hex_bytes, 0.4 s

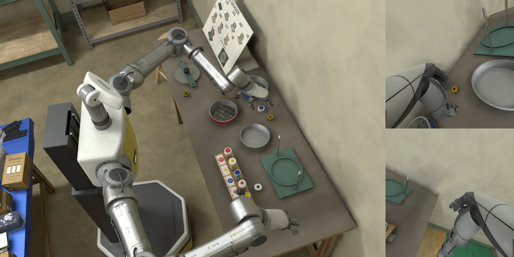R 146 1294 486, 0 100 0, 99 0 10, 104, tips 9 -10 133, 25 112 135, 7 113 135, -11 113 131. L 171 1510 1163, -1 100 0, -98 0 18, 47, tips 13 -19 134, 26 -83 135, 7 -82 135, -11 -43 71. Base. Camera 1597, -8 81 58, 99 10 0

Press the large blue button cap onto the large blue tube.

8008008008008008000008008008008008008008008008008008008005627BD95B8097FE8288AA800800800800800800800800800800800800800800800
